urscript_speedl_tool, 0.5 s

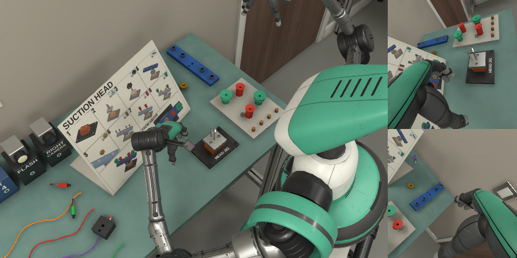R 210 930 1056, 0 100 0, -88 0 48, 96, tips 15 -12 123, 21 106 124, 4 106 125, -13 107 122, -28 104 102. L -54 1092 666, 14 99 -2, -26 1 -96, 76, tips 15 -1 124, 24 -92 126, 6 -92 125, -10 -40 66, -22 -39 59. Base. Camera 2099, 0 83 56, 100 1 0

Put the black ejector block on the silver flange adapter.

speedl(in_tool([0.000, 0.000, 0.000, 0.00, 0.00, 0.00]), a=5) # right
rq_move(0) # right
set_thumb([0.000, 0.000, 0.000]) # right
set_index([0.000, 0.000, 0.000]) # right
set_middle([0.000, 0.000, 0.000]) # right
set_ring([0.000, 0.000, 0.000]) # right
set_little([0.000, 0.000, 0.000]) # right
speedl(in_tool([-0.149, 0.206, -0.022, 0.13, -0.13, -1.16]), a=5) # left
rq_move(53) # left
set_thumb([0.000, 0.000, 0.000]) # left
set_index([0.000, 0.000, 0.000]) # left
set_middle([0.000, 0.000, 0.000]) # left
set_ring([0.000, 0.000, 0.000]) # left
set_little([0.000, 0.000, 0.000]) # left
set_base([0.000, 0.000, 0.000])
